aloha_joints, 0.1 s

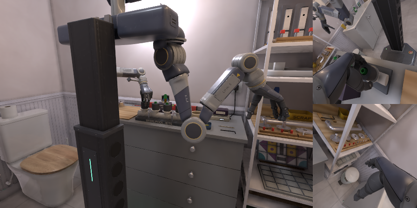R joints 103 29 -30 118 22 -105 1, 210 -566 188, 0 1 -100, 50 -87 -1, 96, tips 15 -12 123, 21 106 124, 4 106 125, -13 107 122, -28 104 102. L joints 43 76 -93 83 113 -84 -90, 418 133 121, 0 0 -100, 59 81 0, 58, tips 15 -10 124, 24 -83 126, 6 -84 126, -10 -41 60, -21 -39 54. Torso joints 681. Base. Camera -524 -485 388, 85 47 -24, 48 -88 -1
[0.757, 1.323, -1.622, 1.441, 1.976, -1.462, -1.565, 0.61, 0.015, -0.010, 0.124, 0.024, -0.083, 0.126, 0.006, -0.084, 0.126, -0.010, -0.041, 0.060, -0.021, -0.039, 0.054, 1.802, 0.501, -0.520, 2.067, 0.383, -1.833, 0.020, 1.00, 0.015, -0.012, 0.123, 0.021, 0.106, 0.124, 0.004, 0.106, 0.125, -0.013, 0.107, 0.122, -0.028, 0.104, 0.102, 0.681, 0.000, 0.000, 0.000]

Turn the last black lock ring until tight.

[0.920, 1.314, -1.660, 1.619, 1.900, -1.208, -1.187, 0.61, 0.015, -0.010, 0.124, 0.023, -0.084, 0.126, 0.006, -0.084, 0.126, -0.010, -0.040, 0.064, -0.021, -0.039, 0.057, 1.801, 0.506, -0.518, 2.067, 0.385, -1.836, 0.022, 1.00, 0.015, -0.012, 0.123, 0.021, 0.106, 0.124, 0.004, 0.106, 0.125, -0.013, 0.107, 0.122, -0.028, 0.104, 0.102, 0.680, 0.000, 0.000, 0.000]
